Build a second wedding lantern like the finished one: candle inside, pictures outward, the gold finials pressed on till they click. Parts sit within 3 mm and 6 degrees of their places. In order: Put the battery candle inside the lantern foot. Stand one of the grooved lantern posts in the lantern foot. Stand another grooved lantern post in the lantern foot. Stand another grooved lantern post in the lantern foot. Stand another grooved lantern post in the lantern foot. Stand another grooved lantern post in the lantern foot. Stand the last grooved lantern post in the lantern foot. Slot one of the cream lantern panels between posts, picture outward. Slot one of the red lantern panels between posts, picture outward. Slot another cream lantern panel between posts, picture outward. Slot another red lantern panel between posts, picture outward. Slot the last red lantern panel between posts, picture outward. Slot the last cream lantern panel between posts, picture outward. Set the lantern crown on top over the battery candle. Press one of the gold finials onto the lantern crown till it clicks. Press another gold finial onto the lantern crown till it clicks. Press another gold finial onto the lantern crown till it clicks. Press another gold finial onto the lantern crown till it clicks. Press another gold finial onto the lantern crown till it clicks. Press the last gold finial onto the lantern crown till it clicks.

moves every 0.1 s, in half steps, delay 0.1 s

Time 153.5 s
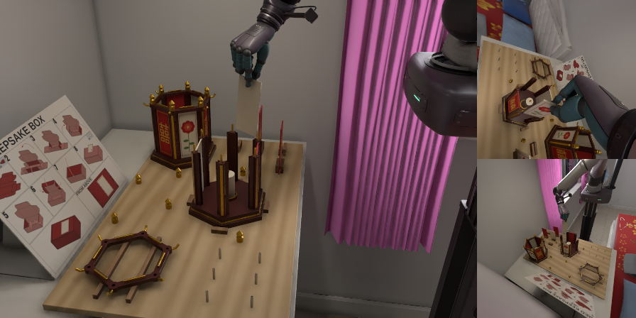C528 R507586509490599502428494431000t514537624i517550625m506545564r491541558l479540553e542482462

hold
hold
R501500502
hold
hold
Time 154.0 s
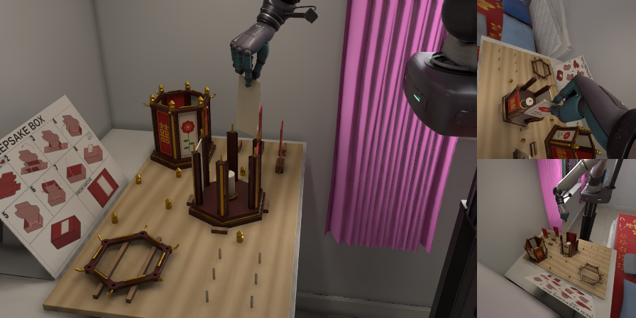C528 R506586509490599502428494431000t514537624i517550625m506545564r491541558l479540553e542482462

R503498501
hold
hold
R503498501499502503500
R503498503500502504500
R503500503
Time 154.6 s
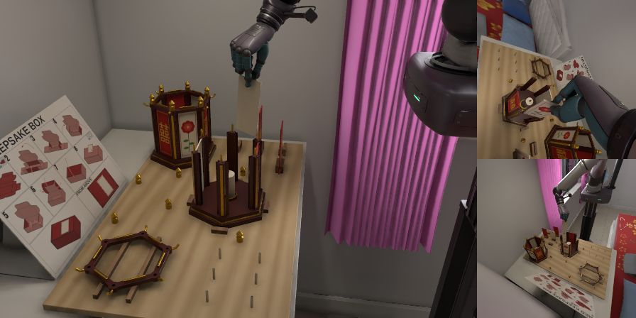C528 R506586509490599502427494431000t514537624i517550625m506545564r491541558l479540553e542482462

R503502501
R503508501
R503510501
R504510500
R504508498
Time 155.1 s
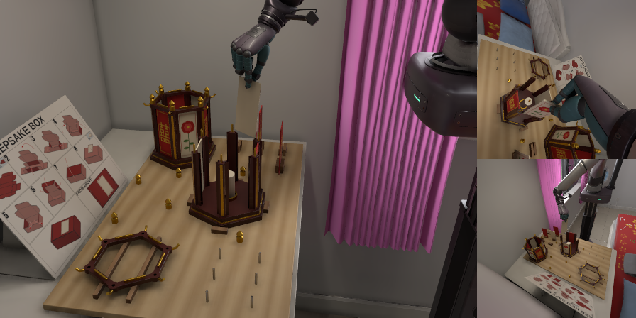C528 R506587509488599502427493432000t514537624i517550625m506545564r491541558l479540553e542482463

R505506498
R507504497
R505504498
R503504501497500499500e491510500
R496508506496500495500
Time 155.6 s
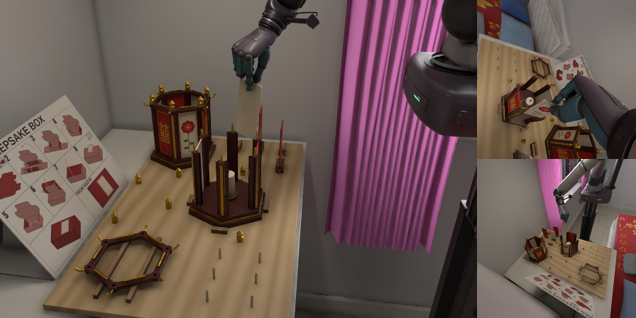C528 R507589509488599502427493432000t514537624i517550625m506545564r491541558l479540553e542483463

R490512511492500492500
R484514514491500489500
R482514514490500487500
R488510512
hold
